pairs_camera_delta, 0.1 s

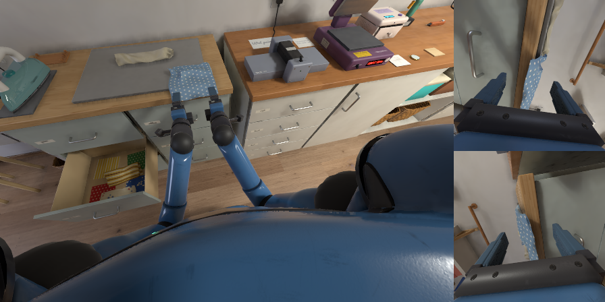R -61 -223 663, -22 -76 62, 4 62 78, 90. L -199 -194 647, -22 -76 62, -4 -62 -78, 90. Base. Camera 1334, 0 -48 -88

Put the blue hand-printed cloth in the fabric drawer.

R: position x=-7 y=-18 z=+11 rotation rx=+2.2 ry=-1.0 rz=+0.4 | L: position x=-8 y=-17 z=+12 rotation rx=+2.5 ry=-0.6 rz=+0.0 | base forward=+0 left=+0 turn_left=+0.0
